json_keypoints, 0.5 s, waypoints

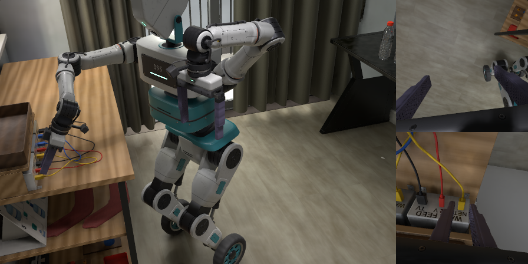R 630 -118 77, 43 -25 -87, 49 87 0, 29. L 368 451 361, 0 0 -100, 0 -100 0, 128. Base. Camera 1106 1209 991, -59 -62 -52, -71 71 -4
{"right": {"points": [577.6, -88.1, 181.3, 617.5, -138.9, 77.2, 641.5, -96.3, 77.2]}, "left": {"points": [368.3, 451.3, 480.7, 368.3, 377.4, 360.7, 368.4, 525.4, 360.8]}, "base": [0.0, 0.0, 0.000]}

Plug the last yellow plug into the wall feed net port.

{"right": {"points": [514.8, -52.4, 267.8, 547.3, -116.4, 163.8, 586.5, -47.4, 163.8]}, "base": [-0.1, 0.0, 0.000]}
